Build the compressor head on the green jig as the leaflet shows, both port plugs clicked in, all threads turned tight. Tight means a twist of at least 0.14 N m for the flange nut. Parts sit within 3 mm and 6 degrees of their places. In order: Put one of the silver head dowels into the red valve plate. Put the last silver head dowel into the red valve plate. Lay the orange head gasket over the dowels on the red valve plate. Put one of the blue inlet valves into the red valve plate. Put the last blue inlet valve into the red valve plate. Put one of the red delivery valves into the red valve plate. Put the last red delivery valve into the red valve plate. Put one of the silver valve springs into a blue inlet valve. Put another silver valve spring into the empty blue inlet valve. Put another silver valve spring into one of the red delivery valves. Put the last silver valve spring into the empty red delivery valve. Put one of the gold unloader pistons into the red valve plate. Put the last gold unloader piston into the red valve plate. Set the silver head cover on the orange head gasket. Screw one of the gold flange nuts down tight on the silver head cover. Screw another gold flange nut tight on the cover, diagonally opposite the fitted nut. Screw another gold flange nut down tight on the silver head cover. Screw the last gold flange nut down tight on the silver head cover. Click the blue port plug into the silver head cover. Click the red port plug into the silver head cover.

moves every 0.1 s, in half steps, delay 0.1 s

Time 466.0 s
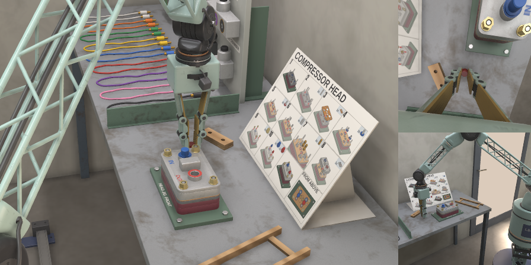C530 R502724625500600500404500471019e470562542

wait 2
R500484498
R499464494
R501432478
R501414460
R502414434
R503426416
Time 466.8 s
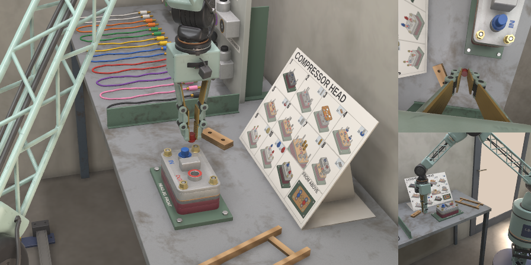C530 R502709619501600501404501471019e468548531

R505440402
R503446396
R504456392
R504462390
R504470388
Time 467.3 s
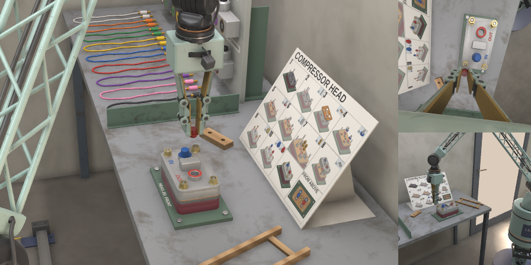C530 R503695593501600502404501471019e466529510

R504478388
R503492396
R504506408
R502528434
R501542462
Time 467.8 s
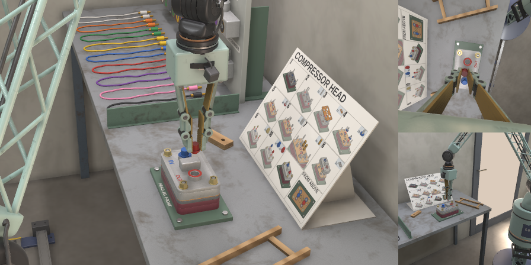C530 R504692567500600502404501471019e466520496

R500542486
R501528496
R500512498
hold
hold
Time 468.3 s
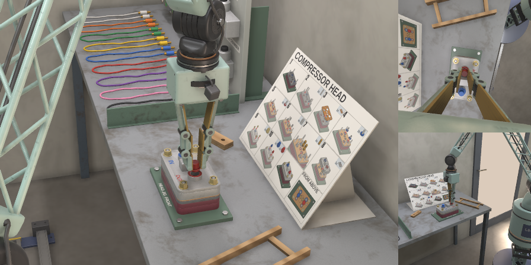C530 R504699564500600500404500471019e468523499

hold
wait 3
R500504500
R500506500
R500514500
R500518500
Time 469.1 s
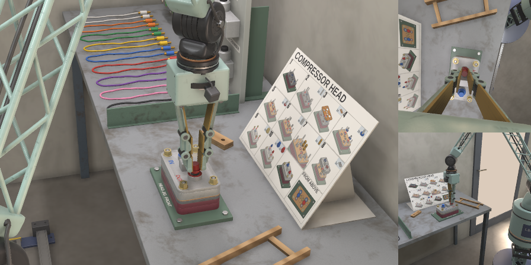C530 R504701564500600500404500471019e469523500

R500524502
R500522500
R500522500
R500524500
hold
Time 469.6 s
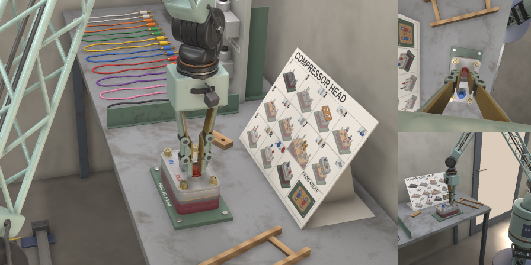C530 R504703564500600500404500471019e470524501

hold
R500528500
R500530500
hold
hold
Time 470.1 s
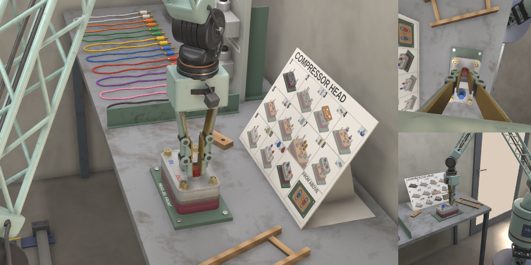C530 R504703564500600500404500471019e470525502

hold
R500512500
R500498500
R500494500
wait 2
R500498500
R500500500500500500510
R500500500500500500509
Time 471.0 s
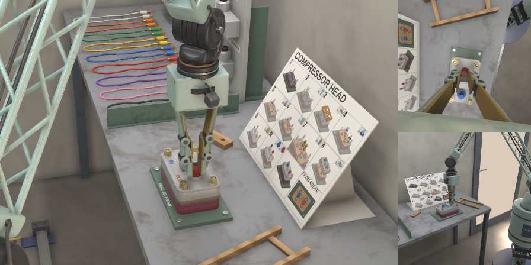C530 R504703564500600500404500471019e470525501

hold
hold
R500500500
R500488500
R500472502500500500540
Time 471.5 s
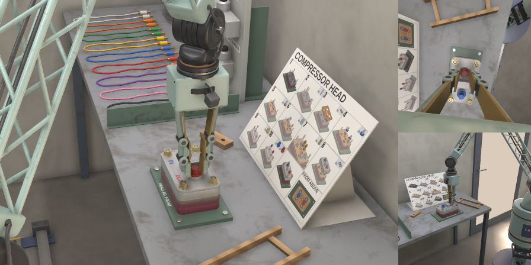C530 R504703564500600500404500471028e469524501

R498444504500500500540
R497426510500500500540
R493420519500500502540
R492430531500500502540
R491448537498500502540
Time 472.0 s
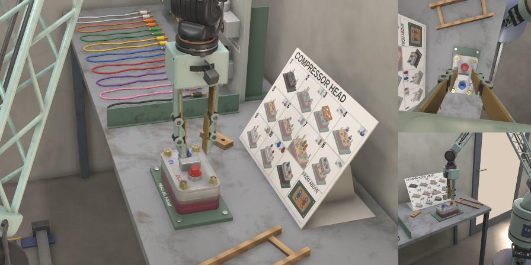C530 R503687567500600500404500471060e464518493

R489464537498500500540
R492484529500500500540
R494494517500500500540
R499500508502500500540
R499502504502500500540
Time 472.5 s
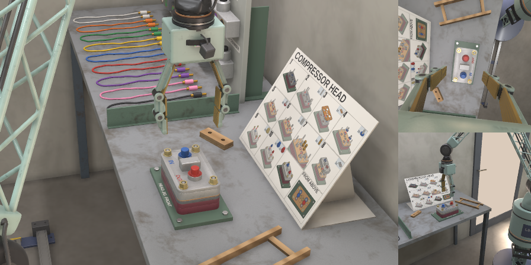C530 R501680574500600499404500471131e462518494

R500500500500500500538
R500500500
hold
hold
hold
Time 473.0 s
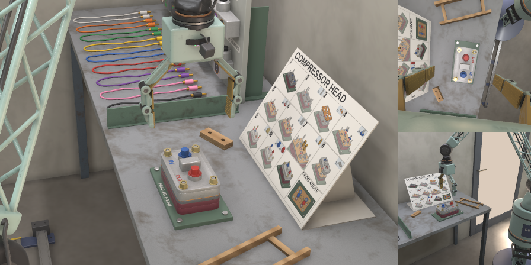C530 R501680574500600500404500471176e462518494

hold
hold
hold
hold
hold
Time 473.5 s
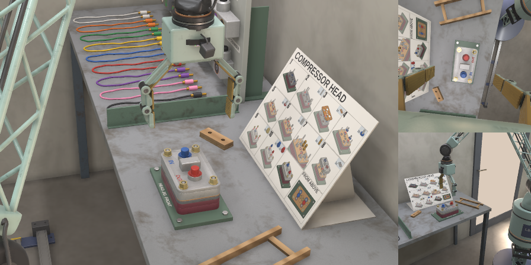C530 R501680574500600500404500471176e462518494

hold
hold
hold
hold
hold
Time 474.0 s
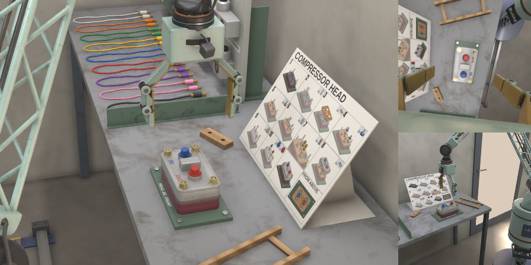C530 R501680574500600500404500471176e462518494

done
